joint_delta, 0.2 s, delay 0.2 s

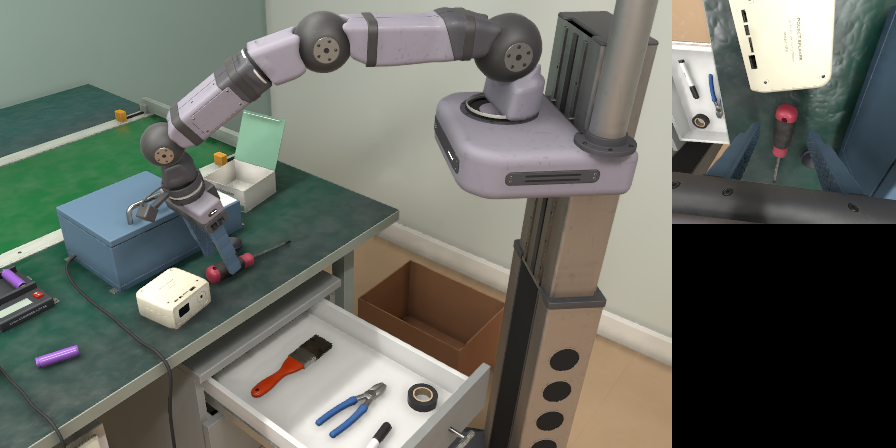R joints -4 79 48 -11 68 -31, 556 -16 807, -23 -20 -95, 65 -76 0, 70. Torso joints 885. Camera 405 1030 1512, -6 -85 -52, -100 7 0

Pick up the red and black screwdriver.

R504530496494475505500
